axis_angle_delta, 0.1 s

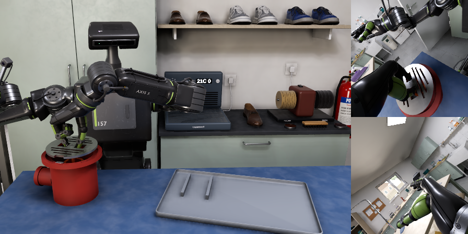R 474 -358 319, 97 21 13, 17 -95 28, 96, tips 15 -12 123, 21 106 124, 4 106 125, -13 107 122, -28 104 102. L 446 -89 152, -1 -3 -100, 31 95 -3, 9, tips 15 -29 124, 16 -60 125, 7 -45 63, -10 -43 56, -22 -41 51. Camera 1288 106 488, -95 10 -30, 11 99 0

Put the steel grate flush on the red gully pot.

right position: 0.0 0.0 0.0; rotation: -0.71 -0.70 0.07 0.1
left position: 0.0 0.0 0.0; rotation: 0.04 -1.00 0.00 0.2; gripper: 0.0; thumb: 0.1 -1.3 -0.4; index: 0.2 1.4 -0.5; middle: 0.0 0.1 0.0; ring: 0.0 0.1 0.0; little: 0.0 0.0 0.0
